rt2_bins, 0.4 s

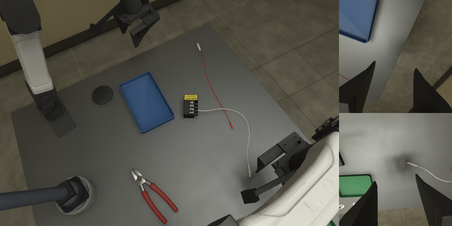R 398 -296 876, -1 2 -100, 8 100 2, 75. L 397 295 876, 6 -1 -100, 1 100 -1, 75. Camera 203 -236 1432, 21 38 -90, 79 -61 -7

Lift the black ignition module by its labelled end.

0 128 132 129 132 128 126 0 128 124 128 128 128 134 0
